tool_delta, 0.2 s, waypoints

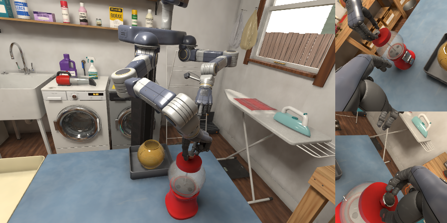R 116 380 469, 1 100 1, 70 -1 71, 35, tips 15 22 124, 24 72 125, 6 72 125, -10 40 66, -22 39 59. L 175 358 725, -1 100 0, 24 0 97, 96, tips 15 13 123, 24 -106 124, 6 -106 125, -10 -40 66, -21 -39 60. Base. Camera 1468, 4 43 90, 100 -9 0

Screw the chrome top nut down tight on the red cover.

R500499499501500496499t500500500i500499500r500500500l500500500 L500500500500500500500t500500500i500500500m500499500r500500500l499500499 B500500500
